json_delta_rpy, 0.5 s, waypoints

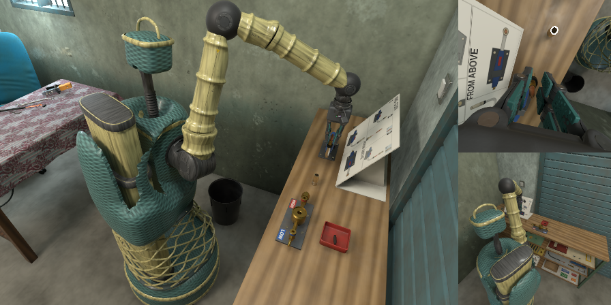R 508 -561 176, 0 0 -100, -37 93 0, 19. Base. Camera -457 -903 856, 56 53 -63, 69 -72 0

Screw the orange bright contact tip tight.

{"arm": {"position": {"x": 13.6, "y": -9.8, "z": 0.6}, "rotation": {"roll": -0.3, "pitch": -0.4, "yaw": 64.1}}, "base": {"forward": -0.1, "left": 0.0, "turn_left": 0.0}}
